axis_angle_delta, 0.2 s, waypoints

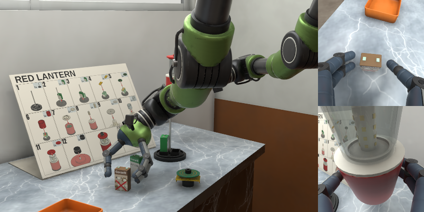R 679 -301 844, 81 50 -31, 52 -85 0, 89, tips 0 -53 146, 12 53 146, -12 53 146. L 482 121 702, -34 64 -69, 88 47 0, 59, tips 0 39 145, 12 -38 147, -12 -38 147. Base. Camera -336 787 1095, 70 -68 -21, -69 -72 0

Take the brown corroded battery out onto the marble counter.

right position: 0.0 0.0 0.1; gripper: 7.4; thumb: 0.0 3.5 -0.4; index: 0.0 -2.7 -0.2; middle: 0.0 -2.8 -0.2
left position: 0.0 0.0 0.2; gripper: 5.9; thumb: 0.0 0.0 0.0; index: 0.0 0.0 0.0; middle: 0.0 0.0 0.0
base: 0.0 -0.1 0.0
